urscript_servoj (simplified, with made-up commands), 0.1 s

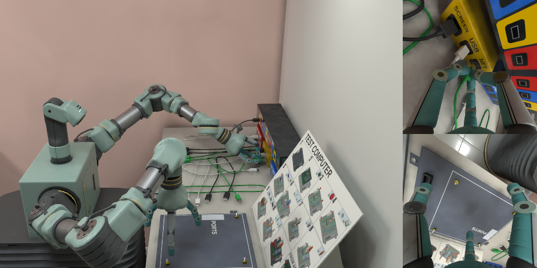R joints 123 53 -89 111 -113 138 101, 388 -271 83, 0 0 -100, 0 100 0, 142, tips 0 -82 147, 71 41 147, -71 41 147. L joints 121 42 -124 97 -136 52 63, 703 256 30, 82 -4 -57, 57 4 82, 5, tips 0 7 142, 13 -1 144, -11 -4 144. Torso joints 84. Base. Camera 446 -1233 805, 2 91 -41, 100 -2 0
right: servoj([2.1487, 0.9283, -1.5460, 1.9410, -1.9709, 2.4084, 1.7551])
right: rq_move(0)
right: set_thumb([0.000, -0.082, 0.147])
right: set_index([0.071, 0.041, 0.147])
right: set_middle([-0.071, 0.041, 0.147])
left: servoj([2.1100, 0.7326, -2.1585, 1.6991, -2.3800, 0.8995, 1.1030])
left: rq_move(246)
left: set_thumb([0.000, 0.007, 0.142])
left: set_index([0.013, -0.001, 0.144])
left: set_middle([-0.011, -0.004, 0.144])
set_torso([0.084])
set_base([0.000, 0.000, 0.0000])

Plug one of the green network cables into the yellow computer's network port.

left: servoj([2.1027, 0.7272, -2.1537, 1.6804, -2.3678, 0.8891, 1.0942])
left: rq_move(236)
left: set_thumb([0.000, -0.007, 0.133])
left: set_index([-0.014, 0.008, 0.126])
left: set_middle([0.015, 0.009, 0.126])
set_base([0.000, 0.000, -0.0001])
